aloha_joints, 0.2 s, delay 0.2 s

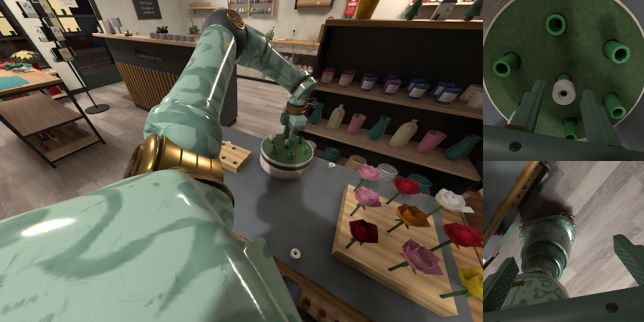R joints 118 53 -79 125 -112 132 -151, 354 -210 302, 0 0 -100, 0 -100 0, 110. L joints -33 127 7 83 -72 69 -32, 469 523 130, 0 1 -100, -20 -98 -1, 42. Torso joints 319. Base. Head 70 43. Camera 102 78 511, 25 69 -68, 94 -34 0
[-0.575, 2.211, 0.120, 1.449, -1.264, 1.212, -0.561, 0.38, 2.064, 0.922, -1.382, 2.181, -1.947, 2.296, -2.638, 1.00, 0.319, 0.000, 0.000, 0.000, 1.219, 0.742]

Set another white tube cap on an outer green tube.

[-0.365, 2.152, -0.043, 1.471, -1.300, 1.287, -0.522, 0.38, 2.063, 0.921, -1.382, 2.180, -1.947, 2.295, -2.637, 1.00, 0.319, 0.000, 0.000, 0.000, 1.217, 0.742]
